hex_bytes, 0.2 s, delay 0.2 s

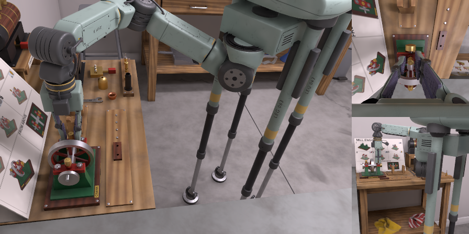R -221 543 537, 0 100 -1, 98 0 17, 22. Base. Camera 666, 6 65 76, 100 -9 0

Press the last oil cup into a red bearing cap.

8028116CE800800800D09800800800
